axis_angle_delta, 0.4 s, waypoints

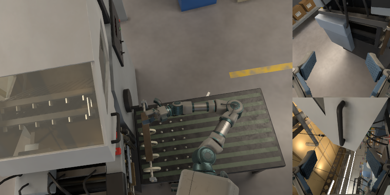R 366 -429 558, 84 43 34, 27 23 -94, 96. L 417 284 433, 76 -49 -42, -63 -71 -32, 96. Base. Camera 138 11 1919, 15 -38 -91, -99 -7 -13

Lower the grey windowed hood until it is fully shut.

done
